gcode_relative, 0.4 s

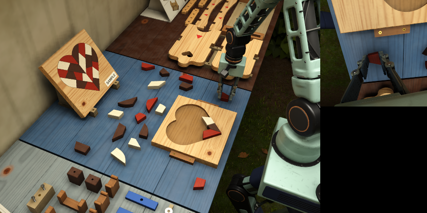R 312 -282 835, 0 0 -100, 99 14 0, 31. Base. Camera 174 709 1735, 28 -64 -71, -91 -41 1

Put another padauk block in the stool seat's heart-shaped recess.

G91 G1 X0.4 Y0.3 Z7.8 A0.1 B0.1 C-0.2 S24.9
